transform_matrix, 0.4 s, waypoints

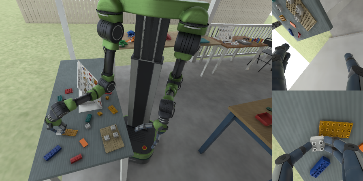R 467 -468 55, 0 0 -100, -30 95 0, 25, tips 0 -21 144, 12 21 146, -12 21 146. L 414 108 158, 45 -61 -66, 28 79 -54, 126, tips 0 75 145, 12 -74 147, -12 -74 147. Base. Camera 844 95 879, -75 -13 -65, -23 97 8
right matrix: -0.954 -0.299 0.000 0.467 -0.299 0.954 -0.003 -0.468 0.001 -0.003 -1.000 0.055; gripper: 0.025; thumb: 0.000 -0.021 0.144; index: 0.012 0.021 0.146; middle: -0.012 0.021 0.146
left matrix: -0.849 0.279 0.448 0.414 -0.058 0.794 -0.605 0.108 -0.525 -0.540 -0.658 0.158; gripper: 0.126; thumb: 0.000 0.075 0.145; index: 0.012 -0.074 0.147; middle: -0.012 -0.074 0.147
base: 0.000 0.000 0.000

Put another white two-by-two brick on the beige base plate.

right matrix: -0.868 -0.496 0.002 0.400 -0.496 0.868 0.001 -0.302 -0.003 0.000 -1.000 0.062; gripper: 0.010; thumb: 0.000 0.009 0.129; index: 0.012 -0.005 0.135; middle: -0.012 -0.005 0.135
